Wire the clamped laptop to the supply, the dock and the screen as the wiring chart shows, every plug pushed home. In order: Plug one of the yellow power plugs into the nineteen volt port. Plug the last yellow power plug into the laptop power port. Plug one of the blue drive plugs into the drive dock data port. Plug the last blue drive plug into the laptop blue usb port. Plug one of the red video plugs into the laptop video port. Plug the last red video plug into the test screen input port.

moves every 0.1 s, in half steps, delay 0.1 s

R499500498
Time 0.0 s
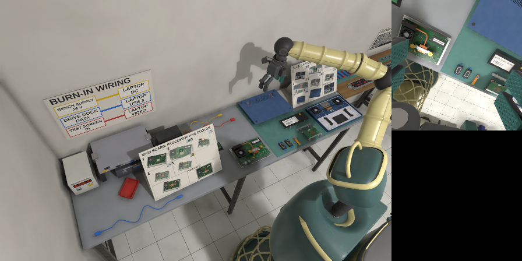C551 R604723514500600500579500561112e718677476

R499494498
R500482500e500484500
R500466500e500466500
R499454498e500456500
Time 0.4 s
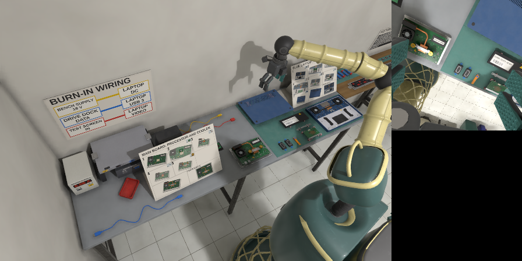C551 R604721514500600500579500561112e718676476

R498446497e498454497
R499454498e499458498
R500458500e500460500
R500462500e501460502
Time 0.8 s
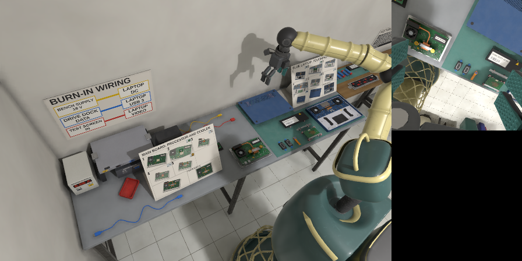C551 R604710513500600500579500561112e718666476

R499458498e500458500
R499458498e500458500
R499460498e500460500
R500468500e501462502
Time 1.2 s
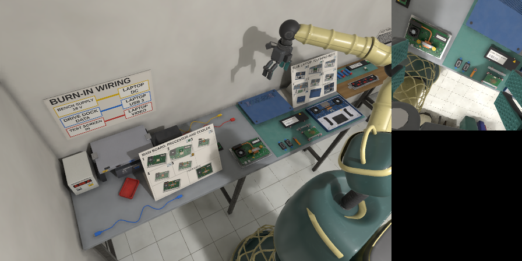C551 R604701514500600500579500561112e718657476

R499484498e502476503
hold
R500500500
hold
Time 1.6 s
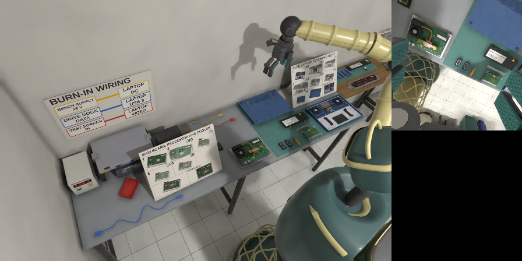C551 R604699513500600500579500561112e718652476

hold
hold
R498498497
R496500495498502501500
R492502493496502505500
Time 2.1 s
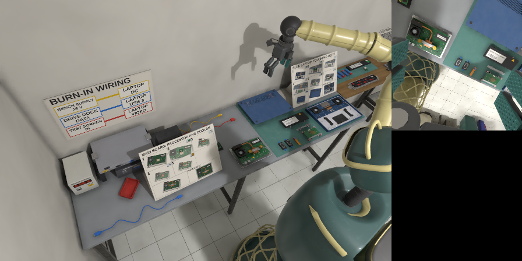C551 R604698513500600500579500561112e718652476

R489502488495504506500
R485504483491506509500
R480504480489508513500e506502498
R475504476486508515500e508502497
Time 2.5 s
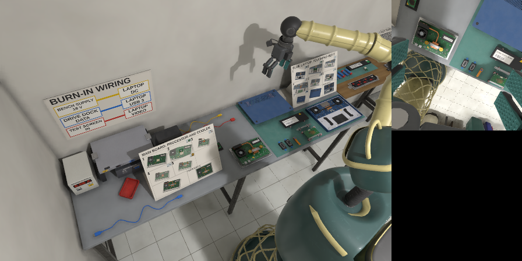C551 R602699511496600496581506558112e719653477

R472502471485510516500e510504500
R469502468481514519500e511508502
R467498465478518521500e516510501
R463494463475520523500e517512503
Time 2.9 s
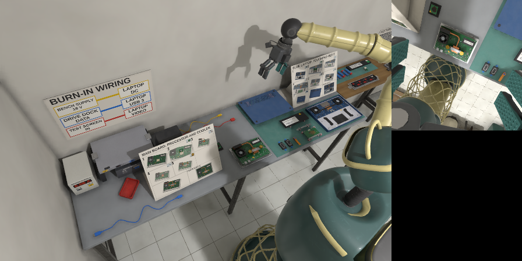C551 R596700505483598485584522550112e720654477

R462488461472520526500e517512503
R459486461469524525500e518512501
R456478460466526525500e518514501
R454470461462530526500e520516503
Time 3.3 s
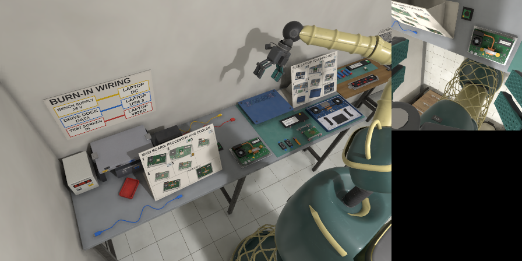C551 R588698497464589471585544529112e723656477

R456466463456532525500e522518503
R458460469452534525500e522518503
R456454477449536525500e522518503
R459448485445538523500e522520503
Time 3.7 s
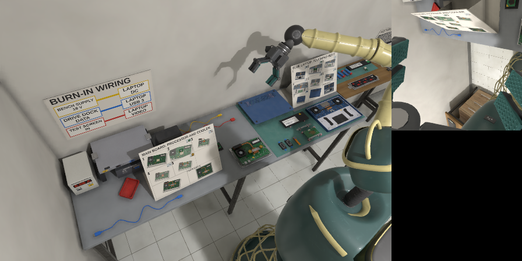C551 R578691489441569458578562493112e727658477

R464444494441540521500e525522504
R468442506437542519500e525524504
R470442517433542520500e524522502
R476448528430542516500
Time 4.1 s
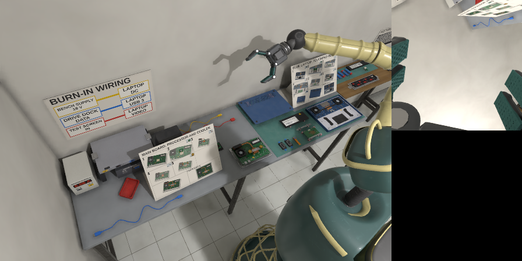C551 R570679488420540456559558445112e731661477

R481454539428544513500
R487460547425544510500e526522501
R493470552424544508500e525516497
R497482554423544507500e522512493
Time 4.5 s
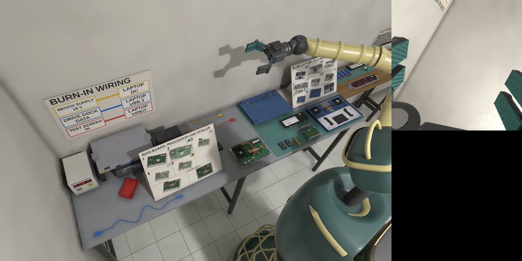C551 R566670496405512471531522407112e735665477

R500498554422544502500e520508493
R505514554423546499500e519504491
R510530547423546497500
R518546539427546491500
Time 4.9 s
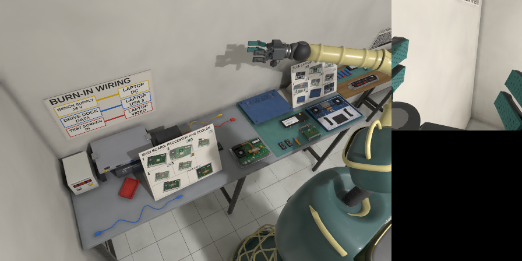C551 R566669508400501501499466406112e739666475

R525560534427546489500
R532570526428546486500e510484480
R538580522429546485500e509482479
R547586517433548482500e509482481
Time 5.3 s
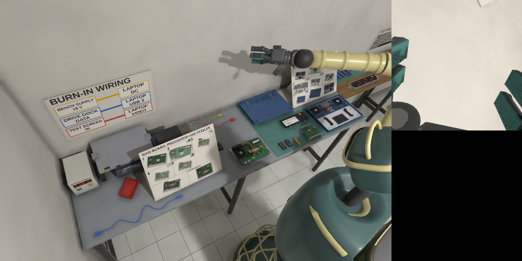C551 R571681516406517529469424443112e742665472

R557588513433548480500e508486484
R563590508434548481500e507488485
R567588503436548480500e506492488
R568584495437548479500e504494492
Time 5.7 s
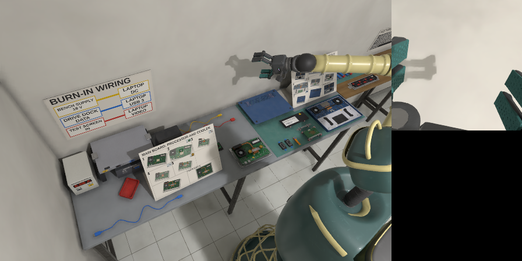C551 R583700519423547543448415499112e745663469

R569578486440546479500e504494495
R571572478443544480500e504496495
R569564469445542478500e502496496
R568556460446540477500e500498497
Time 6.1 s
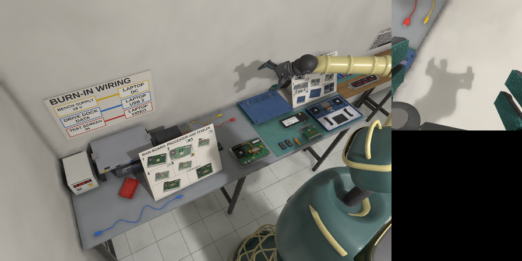C551 R598717516445574539447434552112e747663468

R563546457451536477500e500498497
R559538452455532476500e499498498
R555530450458530476500e500498500
R551522451462526478500e500498500
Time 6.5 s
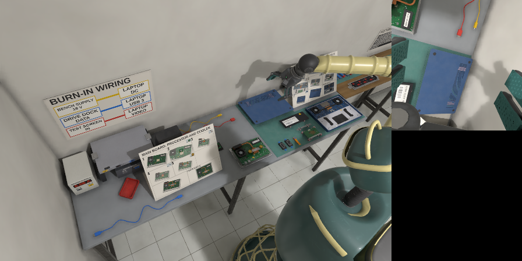C551 R612727507467592520458467584112e748664467

R547518453465522479500e499498498
R543512454467520479500e499498498
R537506456471518481500e497498500
R531500460475514483500e498498501
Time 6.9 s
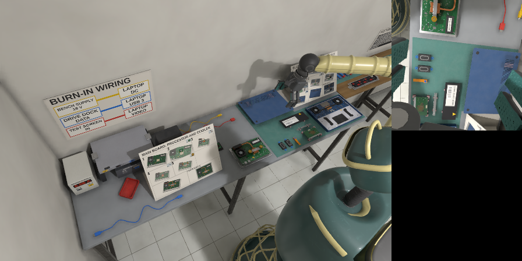C551 R623731497482598499472495596112e749664467

R527500466477512485500e498500501
R524498472481510487500e498500501
R519498479485508489500e498500501
R514496482489506491500e498498501
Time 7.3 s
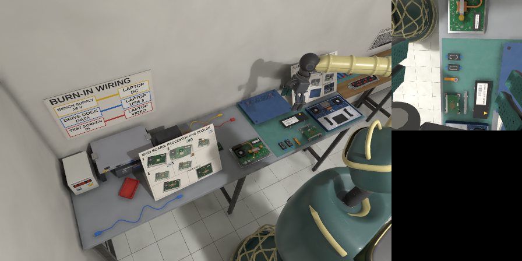C551 R629732490492598485482514597112e749665467

R509498486492504493500
R504498492
hold
hold
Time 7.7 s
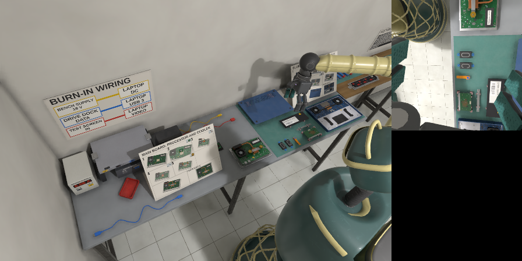C551 R631731487496598479486520597112e749664467

hold
B500500502
B500500507
B500500514
R499500498499500498500 B500500521
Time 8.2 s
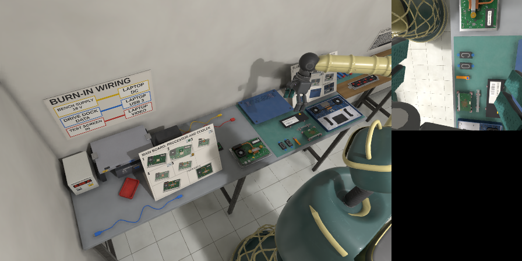C551 R630731487496598479485520597112e748664468

R497500500 B500500528
B500500536
R496500498 B500500543
B500500549
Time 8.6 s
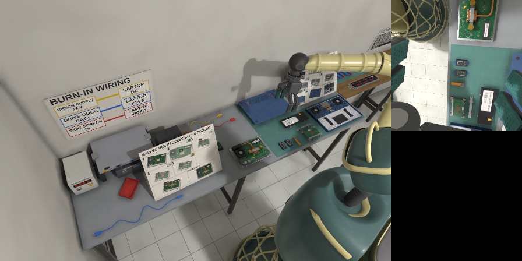C551 R617731485498598478477521595112e736664476

B500500555
R497498499 B500500561
B500500565
B500500570
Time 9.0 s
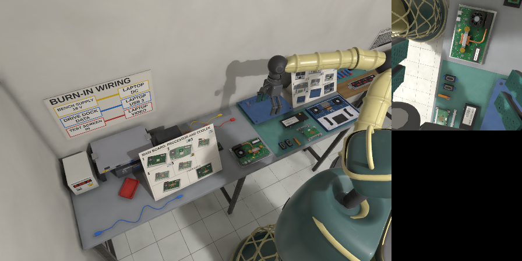C551 R593731479502598478462521590112e712664489

B500500574
R499500496 B500500577
B500500580
B500500583
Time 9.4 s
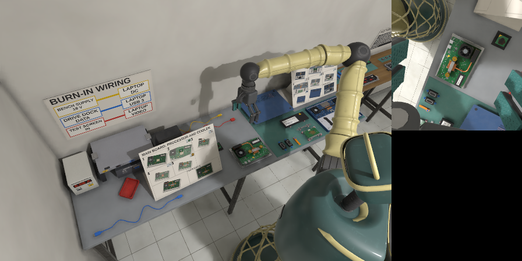C551 R563731464507598479443521579112e676663500

B500500583
R500498498 B500500584
B500500584
B500500584
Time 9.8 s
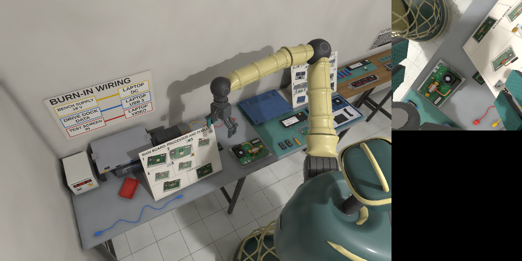C551 R533731439512598482425521563112e633663503

B500500582
B500500581
B500500578
B500500575
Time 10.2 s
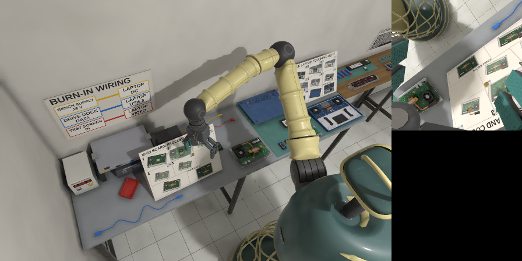C551 R510731408516598485412521542112e592663495

B500500570
B500500566
B500500562
B500500555
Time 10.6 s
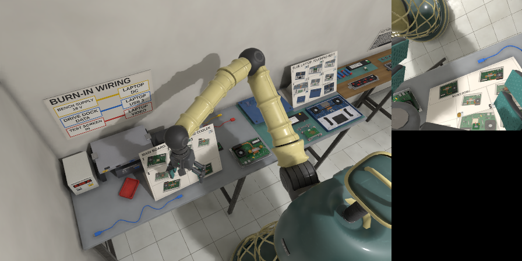C551 R498731378519598489405521522112e559663480

R502500501 B500500550
B500500544
B500500537
B500500530
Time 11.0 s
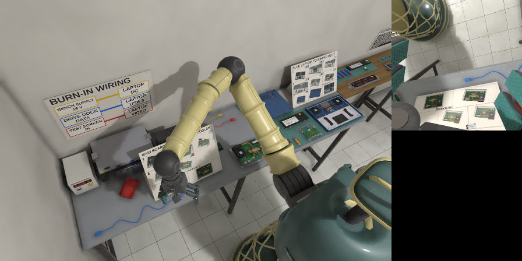C551 R493731355520598492402521507112e538663465

R501498501 B500500522
B500500515
B500500507
R501500501 B503500502
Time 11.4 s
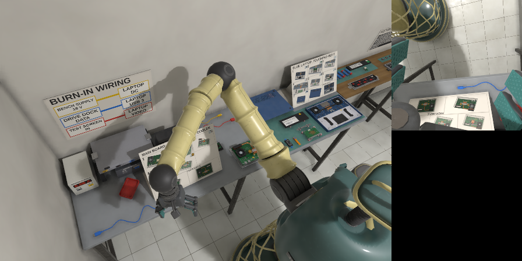C551 R492731344521598494402521500112e529664457

B512500500
B524500499
B535500499
B545500499
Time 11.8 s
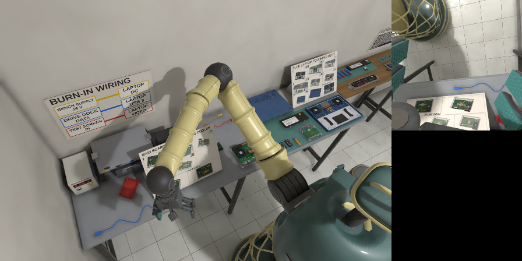C551 R488731342520598493402520500112e524664455

B553500499
B559500499
B564500499
B565500499
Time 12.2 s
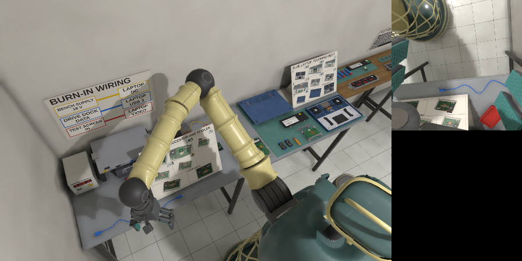C551 R468731331521598493402521500112e505664444

B564500499
B561500499
B556500500
B547500500
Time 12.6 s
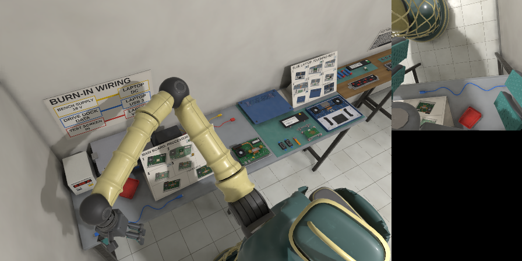C551 R444731318521598493402521500112e481664431

B537500500
B526500500
B513500500
B504500497
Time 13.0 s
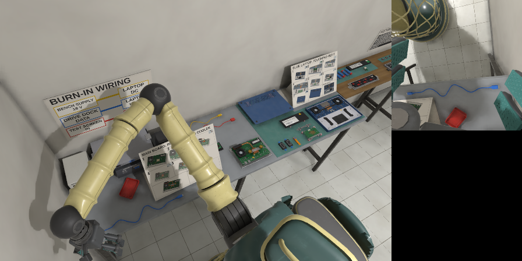C551 R429731310521598493402521500112e467664423

B500500491
B499500482
B499500473
B499500464
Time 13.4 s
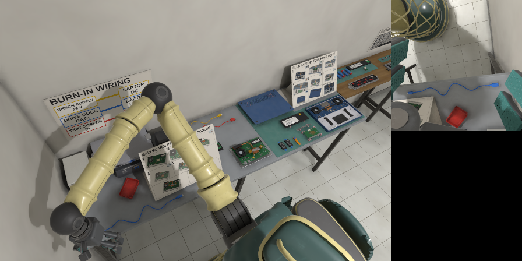C551 R429731314521598493402521503112e469664426

R503498503 B500500455
R503498503 B500500448
B499500441
B499500435
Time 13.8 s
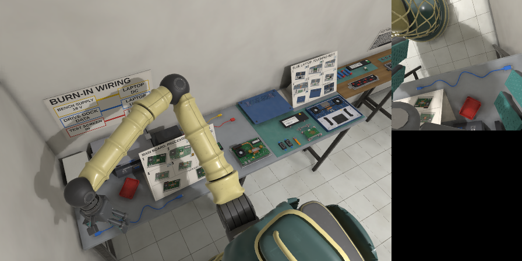C551 R432731334519598490403521516112e487664440

B500500429
R502498501 B500500425
B500500422
B500500420
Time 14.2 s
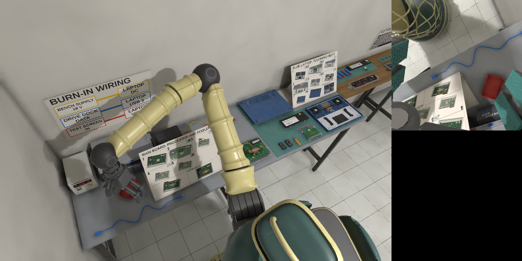C551 R443731365517598486409521535112e518664457

B500500419
B500500418
B500500418
B500500421
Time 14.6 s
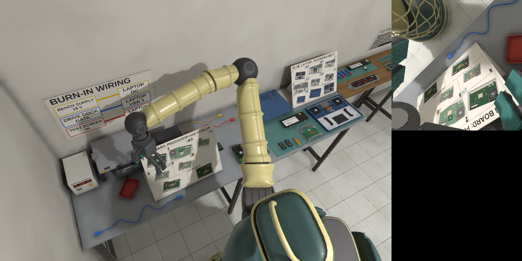C551 R462731396513598482420521557112e558664467

B500500424
B500500428
R500500496500500500500 B500500433
B500500439
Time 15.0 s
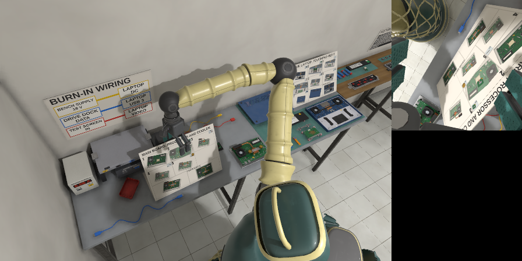C551 R488731421509598480435521573112e597664468

R498500498 B500500446
B500500454
B500500461
R497498497 B500500470
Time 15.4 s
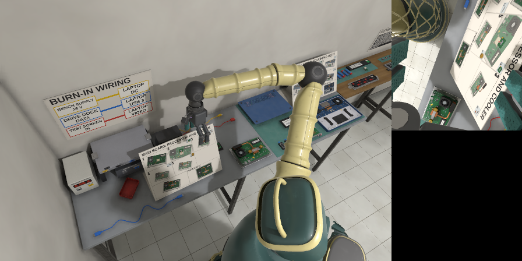C551 R509731435505598478448521583112e625665463

B500500479
B500500489
R495500497
hold
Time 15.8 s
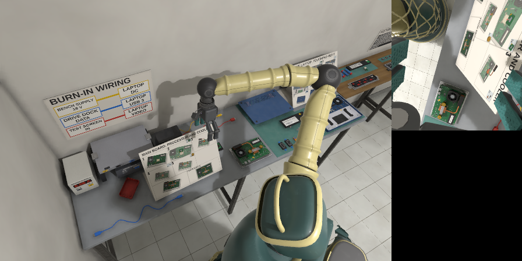C551 R518731439504598478454521586112e636664460

hold
hold
E499500
E483505
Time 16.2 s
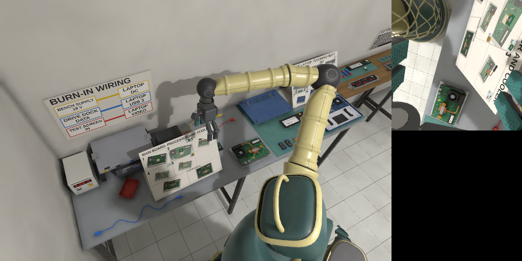C551 R518731439504598478454521586112e635664459

E456512
E427520
E412524
E419522
